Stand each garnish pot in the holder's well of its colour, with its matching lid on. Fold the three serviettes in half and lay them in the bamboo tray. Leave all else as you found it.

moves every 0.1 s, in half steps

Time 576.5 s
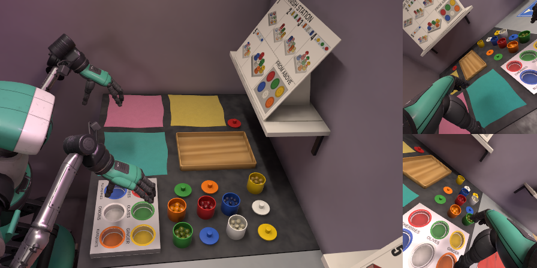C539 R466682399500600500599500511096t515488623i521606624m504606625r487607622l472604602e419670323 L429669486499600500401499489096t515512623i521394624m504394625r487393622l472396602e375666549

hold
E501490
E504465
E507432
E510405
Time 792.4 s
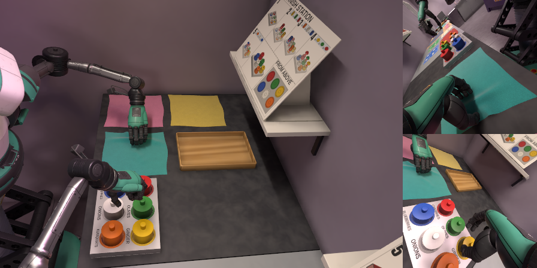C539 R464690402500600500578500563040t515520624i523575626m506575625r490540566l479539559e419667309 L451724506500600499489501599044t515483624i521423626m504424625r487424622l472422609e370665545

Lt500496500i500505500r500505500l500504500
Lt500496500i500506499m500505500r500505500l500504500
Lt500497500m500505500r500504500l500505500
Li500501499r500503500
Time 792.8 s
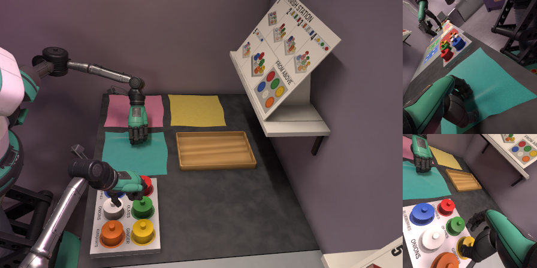C539 R464690402500600500578500563040t515520624i523575626m506575625r490540566l479539559e419667309 L451724506500600499489501599036t515478624i521424625m504431625r487430622l472427609e370665545

hold
Lt500496500i500502500r500502500l501503500
Lt501489498i500507500m500503499r500502500
Lt502481495i500512498m500505498
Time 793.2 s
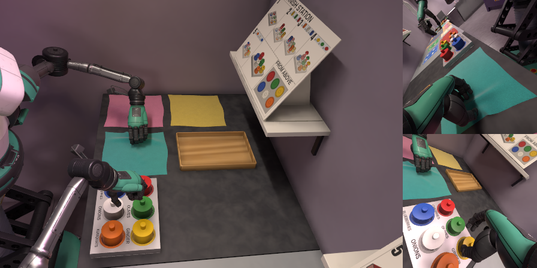C539 R464690402500600500578500563040t515520624i523575626m506575625r490540566l479539559e419667309 L451724506500600499489501599028t516471623i521425625m504433625r487432622l473431609e370665545

Lt502481494i500513498m500506498r500502500l500502500
Lt501487496i500513498m500505499r500503500l500503500
Lm500504500r500503500l500503500
L498502503t500497500i499508499m500504500r500504500l500504500
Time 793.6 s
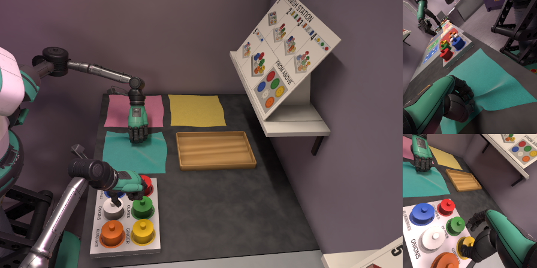C539 R464690402500600500578500563040t515520624i523575626m506575625r490540566l479539559e419667309 L451724506500600499489501599003t517455619i521435624m504439623r487435622l473434609e370665545

Lt500497500i499507499m500504500r500504500l500504500
Lt500497500i500506499m500504500r500504500l500504500
Lt500496499i500505499m500504500r500504500l500503500
Lt500495499i500505499m500504499r500504500l500503500
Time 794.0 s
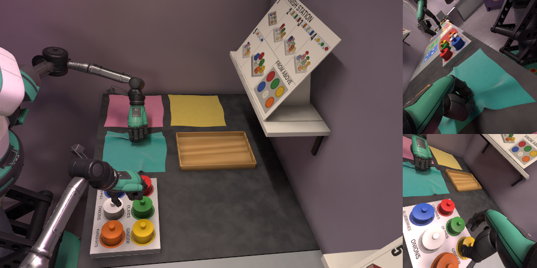C539 R464690402500600500578500563040t515520624i523575626m506575625r490540566l479539559e419667309 L450724506500600500489500599000t517455619i521440623m504442624r487440622l472438609e370665545

L500500500i500505499m500504499l500503500
Lt500494498i500506499m500504499r500502500
Lt500493497i500507498m500504499r500502500l500503500
Lm500505499r500502500
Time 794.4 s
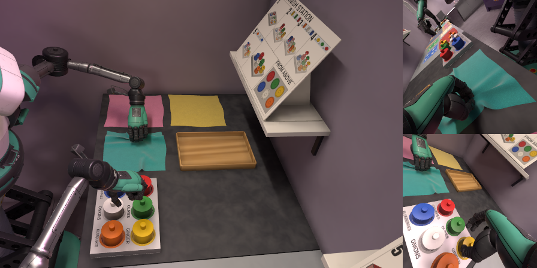C539 R464690402500600500578500563040t515520624i523575626m506575625r490540566l479539559e419667309 L451724506500600500489500599000t517454620i521440624m504444624r487443622l472442609e370665545

hold
Li500507498r500501500l500501500
Lt500492497r500501500l500501500
Li499508498m500504499
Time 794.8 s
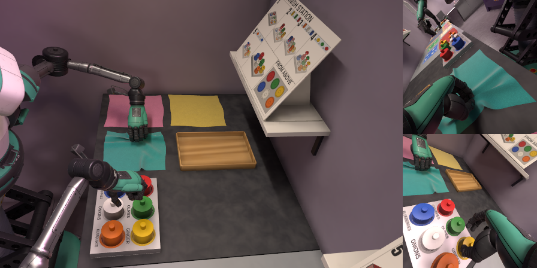C539 R464690402500600500578500563040t515520624i523575626m506575625r490540566l479539559e419667309 L451724506500600500489500599000t517454620i521441624m504446624r487445622l472443609e370665545

Lr500501500l500501500
Lt500491497r500502500l500501500
L500498500i500509497m501504498l500502500
L500492500t500490496
L501486498r500501500
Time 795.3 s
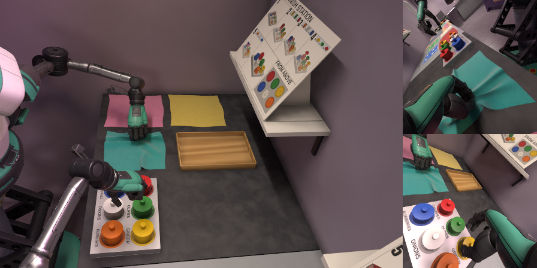C539 R464691402500600500578500563040t515520624i523575626m506575625r490540566l479539559e419667309 L450723506500600500489500599000t517453621i521441625m504447624r487447622l472445609e370665545

L501480498m500504498
L499478497
L499478497
L500476496
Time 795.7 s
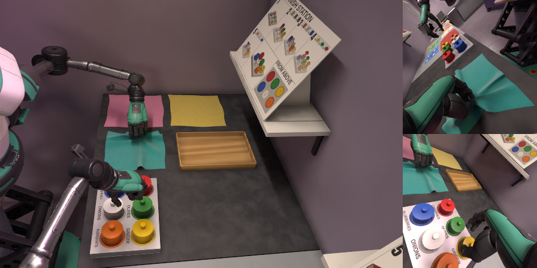C539 R464690402500600500578500563040t515520624i523575626m506575625r490540566l479539559e419667309 L451719505500600500489500599000t517453621i521441625m504447624r487447622l472445609e370664545

L501474494
L500474493
L501472491
L502470489
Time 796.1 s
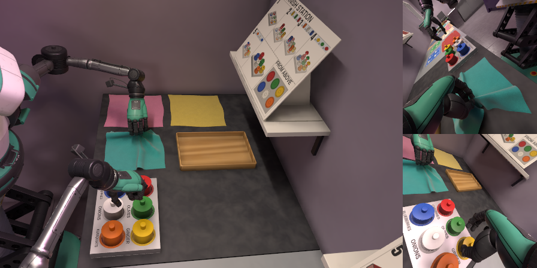C539 R464691402500600500578500563040t515520624i523575626m506575625r490540566l479539559e419667309 L451713504500600500489500599000t517453621i521441625m504448624r487447622l472445609e370663545

L502468489
L501466487
L501464487
L502474489
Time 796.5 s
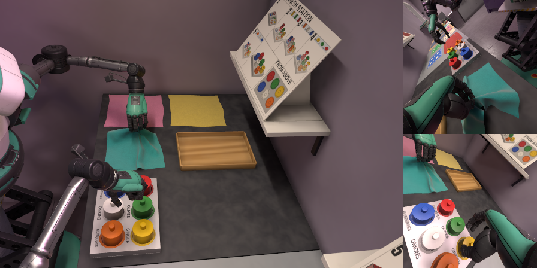C539 R464691402500600500578500563040t515520624i523575626m506575625r490540566l479539559e419667309 L451706501500600500489500599000t517453621i521441625m504448624r487447622l472445609e371662545

L500488496
hold
hold
hold
L499510506
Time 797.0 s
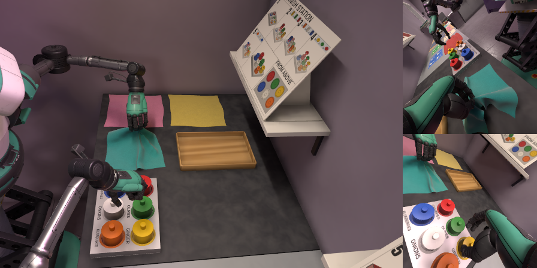C539 R464691402500600500578500563040t515520624i523575626m506575625r490540566l479539559e419667309 L451706501500600500489500599000t517453621i521441625m504448624r487447622l472445609e371662545

L498520511
L499524513
L497522512
L498524511
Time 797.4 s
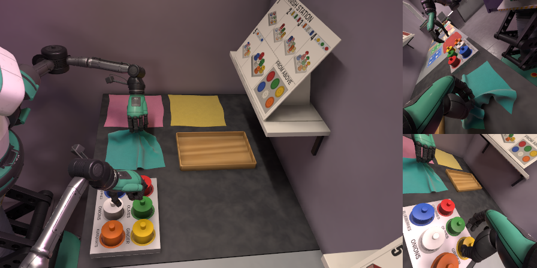C539 R464691402500600500578500563040t515520624i523575626m506575625r490540566l479539559e419667309 L451710503500600500489500599000t517453621i521441625m504448624r487447622l472445609e370663545

L498524508
L498522508
L498522508
L500522507
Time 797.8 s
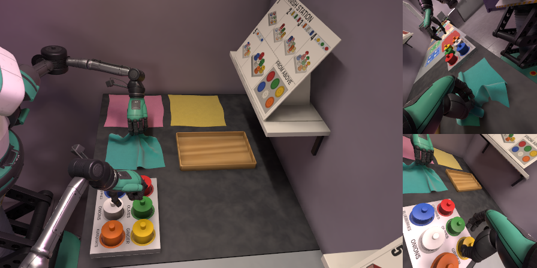C539 R464691402500600500578500563040t515520624i523575626m506575625r490540566l479539559e419667309 L451715505500600500489500599000t517453621i521441625m504448624r487447622l472445609e370663545

L500522504
L499522502
L499520502
L499518502
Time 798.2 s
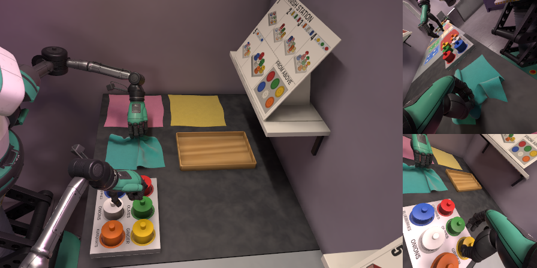C539 R464691402500600500578500563040t515520624i523575626m506575625r490540566l479539559e419667309 L451720506500600500489500599000t517453621i521441625m504448624r487447622l472445609e370664545

L499516502
L500516500
L500514500
L500512500
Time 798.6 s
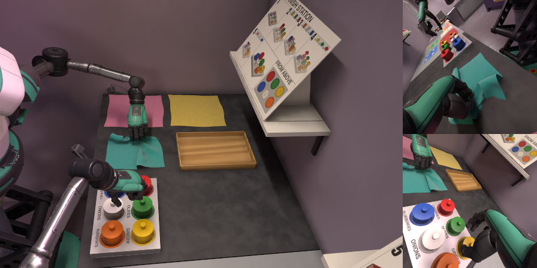C539 R464691402500600500578500563040t515520624i523575626m506575625r490540566l479539559e419667309 L450723506500600500489500599000t517453621i521441625m504448624r487448622l472445609e370665545

L500510500
hold
L500504500
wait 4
Lt500494497i499507497m500501499r500498500l500498500
Lt498507501i500498499m500492501r500490501l499492501
